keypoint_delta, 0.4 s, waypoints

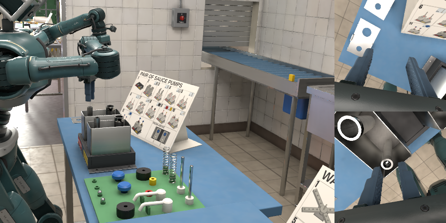R -289 399 1526, 0 100 0, -18 0 -98, 26. L -287 306 1874, 14 99 8, 57 -2 -82, 53. Base. Camera 623, 1 28 96, 100 -4 0

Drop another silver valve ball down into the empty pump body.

R521486418503500505497500494 L500500500 B500500500
